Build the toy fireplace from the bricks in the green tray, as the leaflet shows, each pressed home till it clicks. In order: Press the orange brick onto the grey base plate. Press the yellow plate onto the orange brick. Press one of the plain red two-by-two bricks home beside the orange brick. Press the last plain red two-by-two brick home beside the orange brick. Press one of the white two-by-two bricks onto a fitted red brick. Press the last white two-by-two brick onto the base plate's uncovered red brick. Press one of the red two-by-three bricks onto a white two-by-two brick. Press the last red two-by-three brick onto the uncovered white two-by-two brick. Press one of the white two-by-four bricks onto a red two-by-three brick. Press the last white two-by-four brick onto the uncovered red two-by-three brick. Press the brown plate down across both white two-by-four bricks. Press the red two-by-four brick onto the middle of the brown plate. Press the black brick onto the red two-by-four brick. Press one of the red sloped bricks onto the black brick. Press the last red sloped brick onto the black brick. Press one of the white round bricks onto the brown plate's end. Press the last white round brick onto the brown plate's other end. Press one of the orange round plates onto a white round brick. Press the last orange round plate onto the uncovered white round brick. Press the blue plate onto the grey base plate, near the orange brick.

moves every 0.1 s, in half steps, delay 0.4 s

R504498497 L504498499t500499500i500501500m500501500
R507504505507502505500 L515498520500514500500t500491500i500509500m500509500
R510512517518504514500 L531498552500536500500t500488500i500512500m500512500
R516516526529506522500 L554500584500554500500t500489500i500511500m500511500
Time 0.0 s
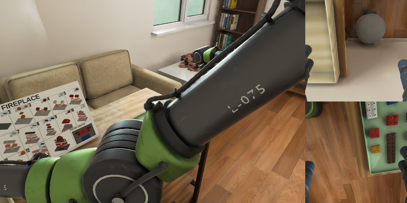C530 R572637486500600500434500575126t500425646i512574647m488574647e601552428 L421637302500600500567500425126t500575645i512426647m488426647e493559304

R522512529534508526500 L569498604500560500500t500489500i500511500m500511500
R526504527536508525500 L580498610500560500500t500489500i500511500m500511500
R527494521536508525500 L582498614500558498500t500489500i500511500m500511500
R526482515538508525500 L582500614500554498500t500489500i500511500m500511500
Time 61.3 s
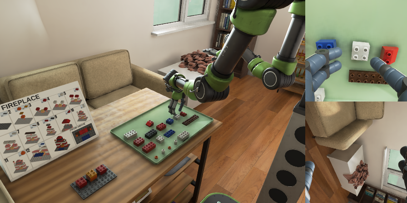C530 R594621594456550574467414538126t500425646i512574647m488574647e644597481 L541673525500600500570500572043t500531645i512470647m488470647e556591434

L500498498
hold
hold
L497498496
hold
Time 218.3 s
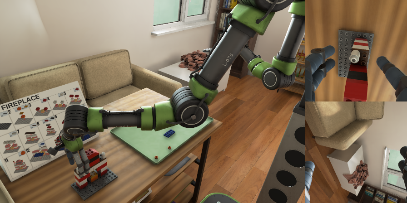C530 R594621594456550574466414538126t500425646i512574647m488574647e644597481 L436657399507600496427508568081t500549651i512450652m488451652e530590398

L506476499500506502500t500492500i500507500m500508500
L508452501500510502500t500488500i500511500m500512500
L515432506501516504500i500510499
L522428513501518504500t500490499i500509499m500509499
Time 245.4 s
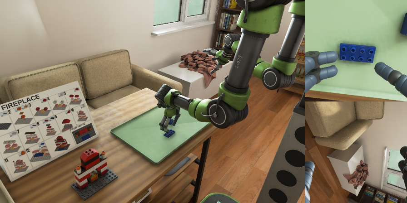C530 R594621594456550574466414538126t500425646i512574647m488574647e644597481 L529677488499600499564501577051t500535631i512467633m488467632e564597406

hold
hold
L500500498
hold
hold
L500498498
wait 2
L500530498
L500556498
L502558498
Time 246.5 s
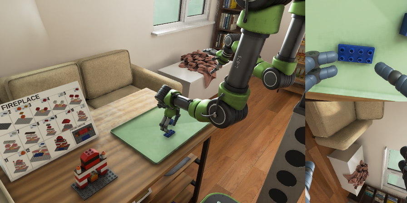C530 R594621594456550574467414538126t500425646i512574647m488574647e644597481 L529678489499600500564501577051t500535631i512467633m488467632e564597406

L502536498
L500514498
L501512496t500495498i500501500
Lt500496499i500503500m500503500
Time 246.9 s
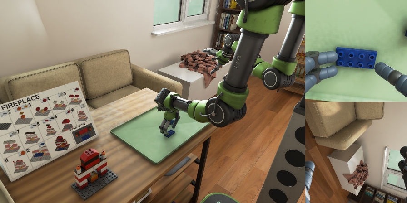C530 R594621594456550574467414538126t500425646i512574647m488574647e644597481 L529683488500600499564501577051t500535631i512467633m488467632e563597407

L502510498t500496499m500504500
L502508498t500497499i500503499m500504499
Li500503499
L502506498
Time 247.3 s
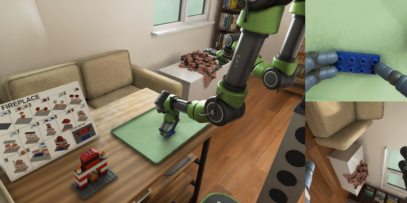C530 R594621594456550574467414538126t500425646i512574647m488574647e644597481 L528685488499600500564501577050t500534631i512467631m488467631e562597409

L502504498
L502502498
L502500498
hold
L502494498
L502486498
L502476498t500496499
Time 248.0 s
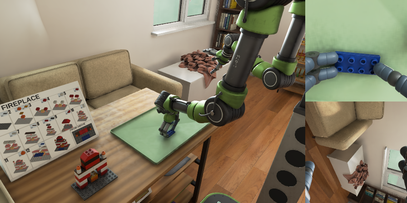C530 R594621594456550574467414538126t500425646i512574647m488574647e644597481 L528685489499600500564501577048t500533629i512468630m488467630e562597409

L502464498t500495498i500504500m500504500
L502464498t500494497i500504499
Li500505499m500505499
Lt500493497i500506498m500506498
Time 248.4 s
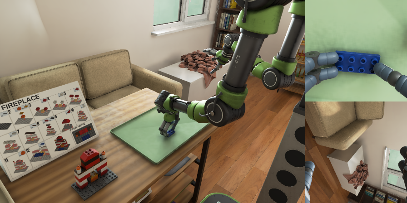C530 R594621594456550574466414538126t500425646i512574647m488574647e644597481 L528684488499600500564501577047t500533630i512468630m488468630e562597408

hold
hold
L502460498505526503500t500491497i500507498m500507498
L503420495511552507500
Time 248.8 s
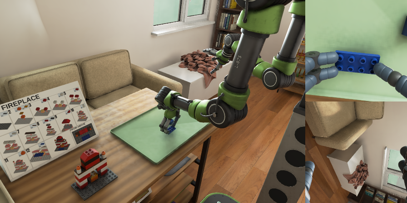C530 R594621594456550574467414538126t500425646i512574647m488574647e644597481 L529679488499600500564501577047t500532629i512468631m488468631e564597406

L501384492516572514500
L494372487517578518500t500490496i500509497m500509497
L478376471516578526500
L459392449513576533500
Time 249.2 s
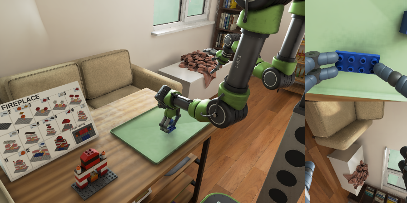C530 R594621594456550574466414538126t500425646i512574647m488574647e644597481 L529676488498600501569500572047t500532629i512468631m488468631e564597406

L443434421505572536500
L434476400497568539500
L427512391491568540500
L424530387488572542500
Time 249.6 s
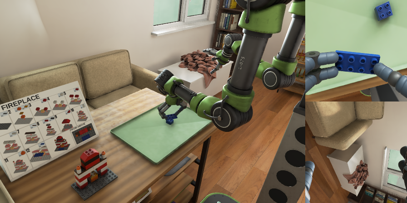C530 R594621594456550574467414538126t500425646i512574647m488574647e644597481 L527655486489598514594505535047t500532629i512468631m488468631e566597402

L422540387483578539500
L420542390479584535500
L420542390471588524500
L420542390464592515500
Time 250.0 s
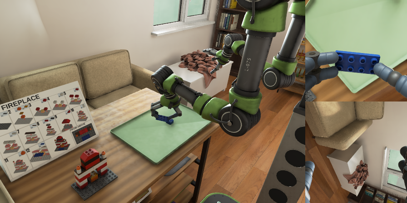C530 R594621594456550574467414538126t500425646i512574647m488574647e644597481 L515651470475594522596527494047t500532629i512468631m488468631e571597397

L420540390460592505500
L420540390459592495500
L418540390462590489500
L416540390464590487500
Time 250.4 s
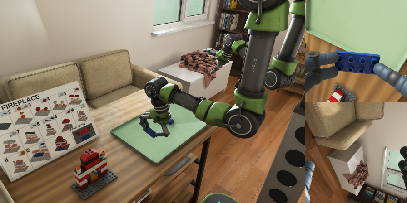C530 R594621594456550574467414538126t500425646i512574647m488574647e644597481 L501658452469592525575540447047t500532629i512468631m488468631e575597395

L416538388468588484500
L416538388472586484500
L416540390476582485500
L415542394480580489500
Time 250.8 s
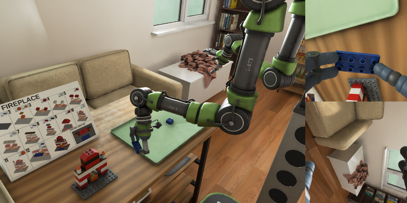C530 R594621594456550574466414538126t500425646i512574647m488574647e644597481 L487665433484597519535523409047t500532629i512468631m488468631e569597400

L410542401485578494500
L406542414492576499500
L412542443497576505500
L424540476501572506500
